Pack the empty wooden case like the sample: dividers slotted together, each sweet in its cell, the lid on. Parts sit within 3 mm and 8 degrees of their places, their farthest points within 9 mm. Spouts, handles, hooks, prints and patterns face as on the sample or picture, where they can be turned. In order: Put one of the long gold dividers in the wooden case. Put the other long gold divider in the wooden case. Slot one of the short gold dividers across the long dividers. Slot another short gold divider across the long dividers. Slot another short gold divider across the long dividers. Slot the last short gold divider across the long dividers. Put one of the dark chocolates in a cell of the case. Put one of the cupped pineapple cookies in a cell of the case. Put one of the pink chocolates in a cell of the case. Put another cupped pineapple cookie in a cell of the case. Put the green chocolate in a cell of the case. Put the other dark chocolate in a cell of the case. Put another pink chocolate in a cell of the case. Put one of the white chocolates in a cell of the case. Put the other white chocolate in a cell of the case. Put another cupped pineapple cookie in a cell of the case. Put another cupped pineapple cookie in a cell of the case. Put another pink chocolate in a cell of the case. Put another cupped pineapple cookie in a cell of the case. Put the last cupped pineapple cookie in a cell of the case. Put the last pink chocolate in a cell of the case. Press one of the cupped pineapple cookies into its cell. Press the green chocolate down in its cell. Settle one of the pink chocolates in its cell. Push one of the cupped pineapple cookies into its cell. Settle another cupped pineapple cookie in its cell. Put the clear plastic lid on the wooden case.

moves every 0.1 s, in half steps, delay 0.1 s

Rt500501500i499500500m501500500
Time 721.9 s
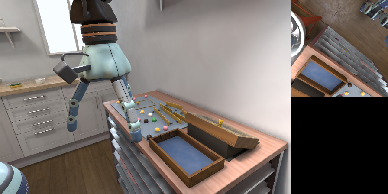C519 R485539323501600500437500578142t500418647i571541647m429541647e406444340

R501502504500502500500t500512500i490494500m510494500
R500504508500506500500
R501506517500512500500t500511500i491495500m509495500
R502510530500518500500t500507499i491495499m509495499
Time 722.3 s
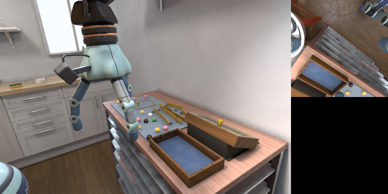C519 R486540325501600500441500581124t500430647i561535647m439535647e406444340

R503516540500524500500t500506500i491495500m509495500
R502520551500530500500t500505500i491495500m509495500
R502522555500534500500t500506500i490494500m510494500
R504522557500536500500t500507500i490494500m510494500
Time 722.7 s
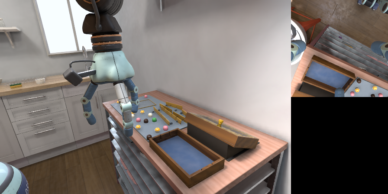C519 R486543334501600500457501590107t500436647i552530647m448530647e407444341

R503522559500538500500t500508500i490494500m510494500
R503522559500536500500t500508500i490494500m510494500
R504522557500536500500t500508500i490494500m510494500
R504524557500536500500t500508500i490494500m510494500
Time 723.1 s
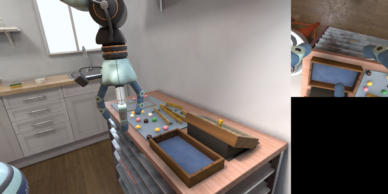C519 R487549349500600499487501599079t500447647i539522647m461522647e410446345

R503524559502536501500t500508500i489494500m511494500
R503522559502536499500t500511500i489494500m511494500
R504522557501536498500t500512500i489494500m511494500
R503522559500538500500t500512500i489494500m511494500
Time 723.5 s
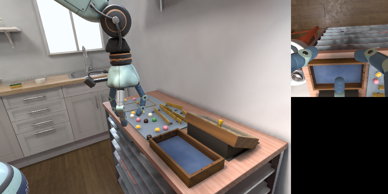C519 R487553360501600499511500599056t500457647i528516647m472516647e412447348

R503522559500538500500t500512500i489494500m511494500
R504524557500536500500t500513500i495497500m505497500
R504522557502536501500t500513500i495497500m505497500
R503522559502536499500t500512500
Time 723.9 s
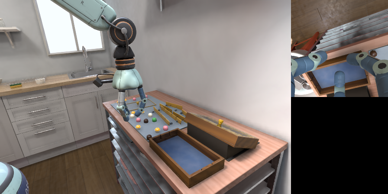C519 R488558373500600499539501592031t500472647i518511647m482511647e416450352

R503522559501536498500t500506497i489493495m511493495
R502522557500536500500t500504499i499499499m501499499
R502524557500536500500t500502500
R504524557502536499500
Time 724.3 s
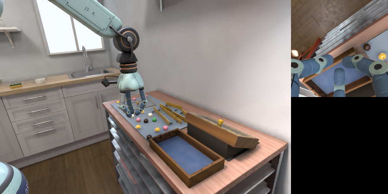C519 R488563386500600499562501578016t500481645i512507645m488507645e421453357

R504522557502536499500
R504520556500536500500
R503520553500534500500
R501518544500526500500
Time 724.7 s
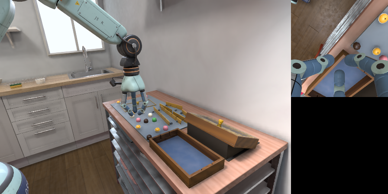C519 R489569400500600499583501556020t500482646i515509646m485509646e426459365

R502512530502518499500
R501508519502512499500
R501504511500508500500
hold
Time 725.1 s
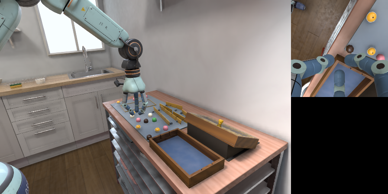C519 R489571405500600500588500547020t500482646i515509646m485509646e427460367

R500500500
hold
hold
B502501499
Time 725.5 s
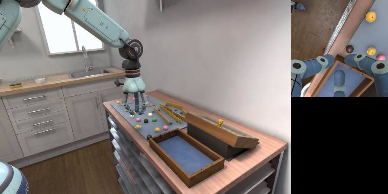C519 R489571405500600500589500546020t500482646i515509646m485509646e427461368

B506505498
B512511495
B519517493
B524521491
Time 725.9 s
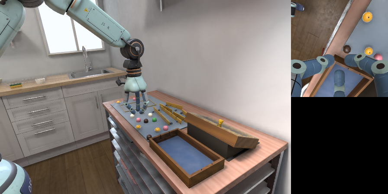C519 R491570408500600500589500545020t500482646i515509646m485509646e428461371

B529525489
B533528487
B537531485
B539533484
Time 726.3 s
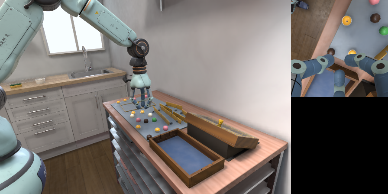C519 R497570421500600500591500542020t500482646i515509646m485509646e432461385

B541535484
B542536484
B541535484
B540534484
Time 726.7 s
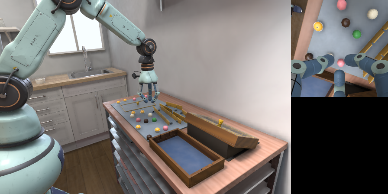C519 R506571442500600500593500537020t500482646i515509646m485509646e441461411

B538532485
B535530486
B532527487
B527523489
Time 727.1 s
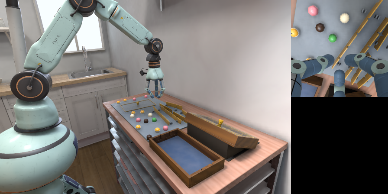C519 R514571455500600500594500533020t500482646i515509646m485509646e446461425

B522519492
B516514494
B510509496
B504503498
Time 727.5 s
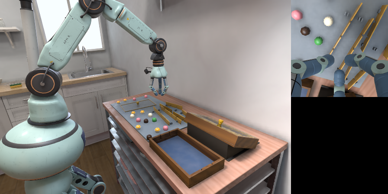C519 R519571463500600500595500531020t500482646i515509646m485509646e451461436

hold
hold
hold
hold
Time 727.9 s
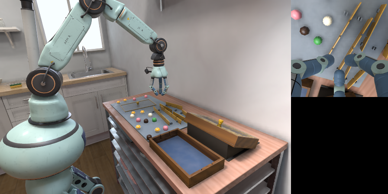C519 R519571463500600500595500531020t500482646i515509646m485509646e452461437

hold
hold
R500510498
R500524498
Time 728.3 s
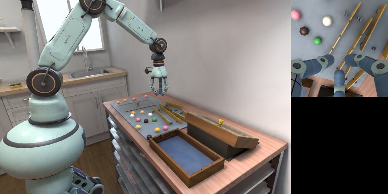C519 R519571463500600500595500531020t500482646i515509646m485509646e452461437

R501544494
R499560492
R499568492
R499566492
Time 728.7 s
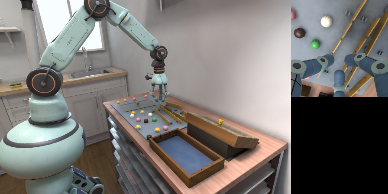C519 R519584462500600500595500531020t500482646i515509646m485509646e457465438

R501550494
R500532496
R500514498
R498504498500502500500
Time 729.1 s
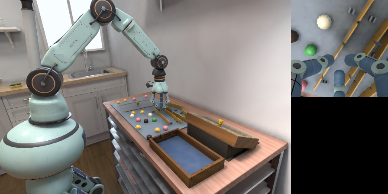C519 R519591461500600500595500531020t500482646i515509646m485509646e460469439

hold
hold
R502504500
R504512500
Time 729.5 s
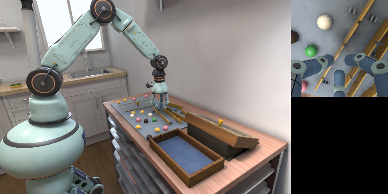C519 R519592461500600500595500530020t500482646i515509646m485509646e460469439

R504520500
R502524500
R500528500
R500530500
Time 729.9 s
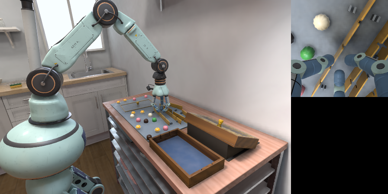C519 R520596461500600500595500530020t500482646i515509646m485509646e462471440

R498522500
R496512500
R496506500
hold
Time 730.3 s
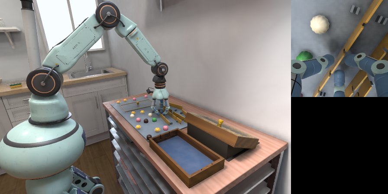C519 R519600461500600500595500530020t500482646i515509646m485509646e464474441

hold
Rt500505500i497498500m503498500
hold
Ri496498500m504498500
Rt500505500i496498500m504498500
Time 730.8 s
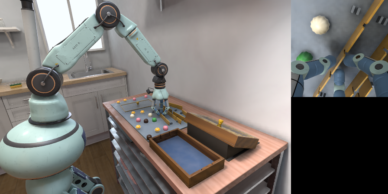C519 R519600461500600500595500530014t500486646i513507646m487507646e464474441

Rt500505500i496498500m504498500
Ri496498500m504498500
Rt500499500i496498500m504498500
Rt500499500i501500500m504497500
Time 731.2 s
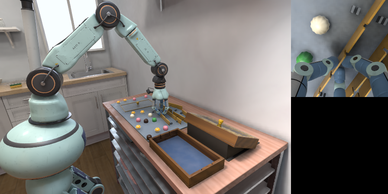C519 R519600461500600500595500530007t500490647i510506647m490506647e464474441

Rm505497500
Rt500502499i499499499m501499499
Rt500511495i487493493m510493493
Rt500519489i477487485m520488484
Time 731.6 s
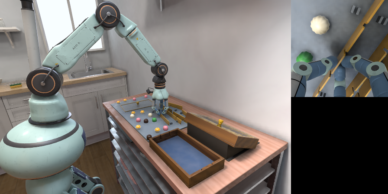C519 R519600461500600500595500530003t500489647i508505646m494505646e464474441

Rt500524485i473484479m526484478
Rt500522486i475484479m525484479
Rm525485478
hold
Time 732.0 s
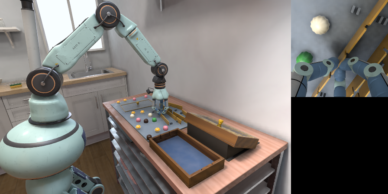C519 R519600461500600500595500530000t500491646i505504645m495504645e464474441

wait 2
R500498500
R500490500
R500480500
R500466498
R501454490
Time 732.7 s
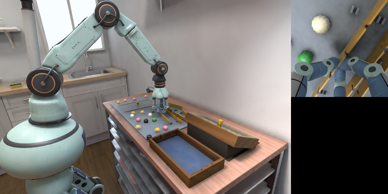C519 R519598461500600500595500530000t500491646i505504645m495504645e463472440

R502454470500498500500
R505464446500496500500
R508478420500494500500
R510488402500494502500
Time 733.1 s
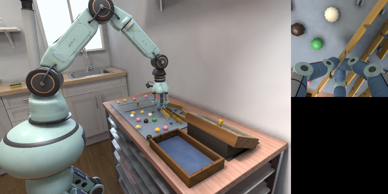C519 R520589454500600500595500531000t500491646i505504645m495504645e459467436

R509496396500494502500
R511498397500494500500
R509500396500494500500
R509500394498494500500
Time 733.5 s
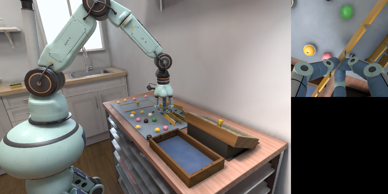C519 R522587432500600500593500536000t500491646i505504645m495504645e460465426

R511502395498494500500
R511500395498494500500
R509500394500492500500
R509500396500492500500
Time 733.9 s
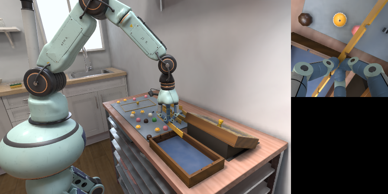C519 R524587408500600500592500540000t500491646i505504645m495504645e462465415

R511502397498494500500
R510502401498494500500
R507506412
R506510432500496500500
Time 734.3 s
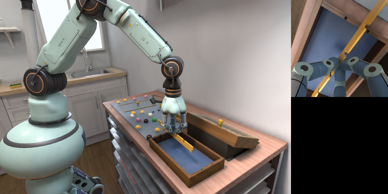C519 R527588385499600500589500545000t500491646i505504645m495504645e464468404

R505512456
R503512478
R501508490
hold
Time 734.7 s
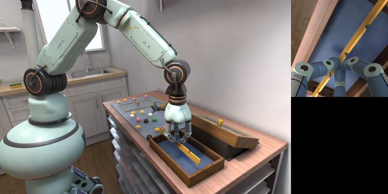C519 R528590375499600500588500547000t500491646i505504645m495504645e466472399

hold
R500500502
R500500502498500500500
R500502500498498500500
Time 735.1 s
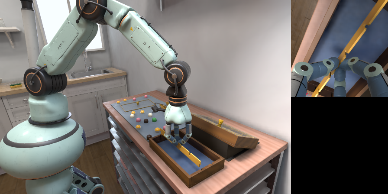C519 R528590374499600500588501547000t500491646i505504645m495504645e466472399

R502502498498496502500
R502504498498496504500
R502506500
R502510500
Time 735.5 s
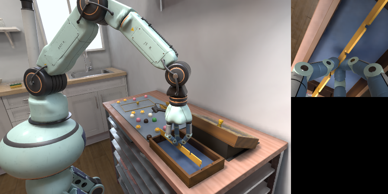C519 R528591374498600498587502549000t500491646i505504645m495504645e467473399

R500516500
R500518500
R500514500
hold
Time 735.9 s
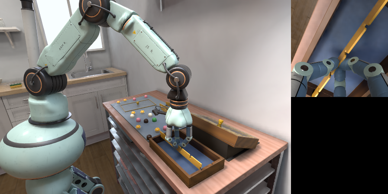C519 R528594374498600498587503549000t500491646i505504645m495504645e468474399

R500502500
hold
hold
R500500498500500498500
R498500498502500496500
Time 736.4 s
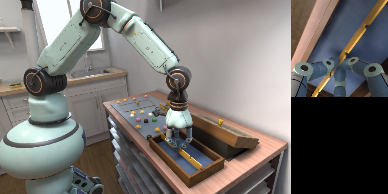C519 R528595374498600498587503549000t500491646i505504645m495504645e469475398

hold
hold
hold
R500502500
R500506500
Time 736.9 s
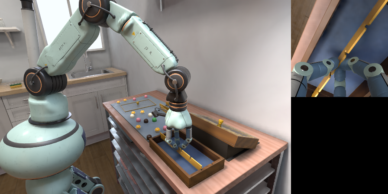C519 R528595374500600499587501549000t500491646i505504645m495504645e468474398

R500510500
R500512500
R500512500
R500512500
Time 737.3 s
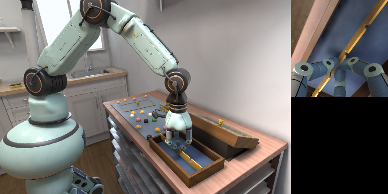C519 R528597374500600499587501549000t500491646i505504645m495504645e469475398

R500510500
R500510500
R500510500
R500510500
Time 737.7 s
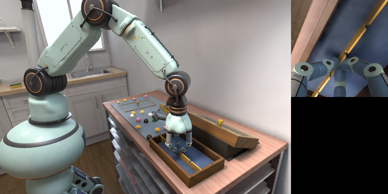C519 R528600374499600499587501549000t500491646i505504645m495504645e470477397

R500508500
hold
Rm525485479
hold
R500502500
Rt500511494i487492491m514492491
Rt500500501i499500500m501500500
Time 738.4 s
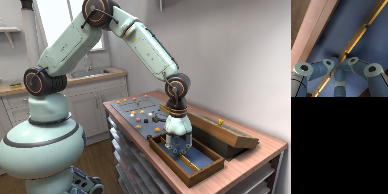C519 R528601374500600499587501549000t500491646i505504645m495504645e470477397

Rt500498500i502501500m498501500
Rt500496500i503502500m497502500
Rt500494499i505502500m494503500
Rt500494500i506502501
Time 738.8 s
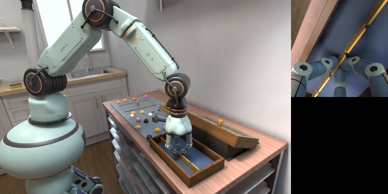C519 R528601374500600499587501549004t500488646i507506645m493505646e471478397

Rt500496500m495502501
Rt500499500i504501501
Rm498500500
hold
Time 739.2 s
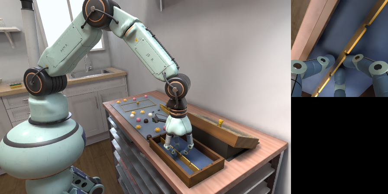C519 R528601374500600499587501549016t500483646i513508646m487508646e471478397

Rm499500500
hold
R500494500
R500484500
R501472508
R501460522
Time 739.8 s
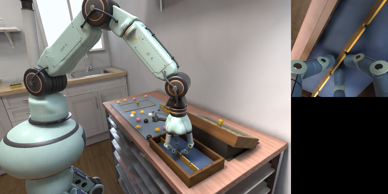C519 R528599374500600499587501549016t500483646i514508646m486508646e470477397

R502458547500502500500
R505468575500504500500
R508482596500506500500
R509492608500506500500
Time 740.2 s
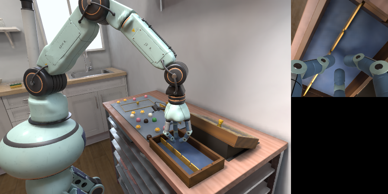C519 R529591387500600499588501547016t500483646i514508646m486508646e466470406

R509498610500506500500
R509500610502504500500
R509500610502504500500
R508500612502506500500
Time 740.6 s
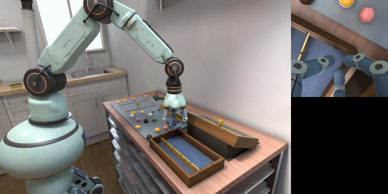C519 R530590408500600499590501544016t500483646i514508646m486508646e466470415

R507500610500506500500
R507502610500506500500
R509502610502506498500
R511500610502504498500
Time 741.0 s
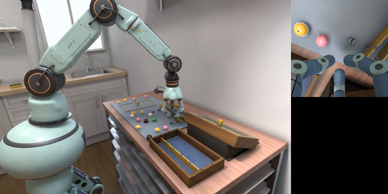C519 R532590432500600499592501540016t500483646i514508646m486508646e466472426

R508502600502504500500
R505508587502504500500
R504510563
R504512537
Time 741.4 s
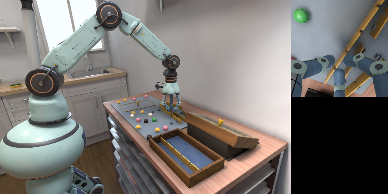C519 R534591455500600500593500537016t500483646i514508646m486508646e467476436

R502510516
hold
hold
R500500500
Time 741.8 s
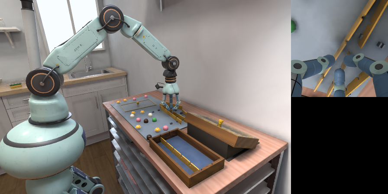C519 R534593460500600500593500537016t500483646i514508646m486508646e468478439

hold
R500502502500502500500
R500506502
R500510502
R500514500
